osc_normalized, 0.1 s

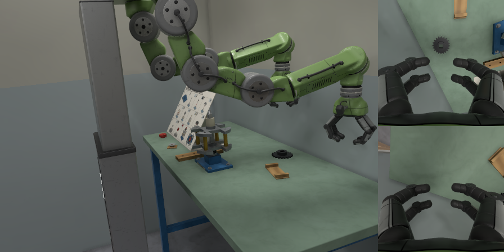R 584 -323 152, 1 1 -100, -41 91 0, 36, tips 18 -26 130, 18 26 130, -18 27 131, -18 -26 131. L 583 17 216, 0 0 -100, -94 35 0, 40, tips 18 28 131, 18 -28 131, -18 -28 131, -18 28 131. Base. Camera -186 -1037 485, 31 92 -25, 94 -34 -8

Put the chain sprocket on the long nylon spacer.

[0.002, 0.000, -0.001, 0.000, 0.000, 0.000, 0.43, 0.000, 0.000, 0.000, 0.000, 0.000, 0.000, 0.000, 0.000, 0.000, 0.000, 0.000, 0.000, 0.002, 0.003, -0.178, 0.000, 0.000, 0.000, 0.35, 0.000, 0.000, 0.000, 0.000, 0.000, 0.000, 0.000, 0.000, 0.000, 0.000, 0.000, 0.000, 0.000, 0.000, 0.000]
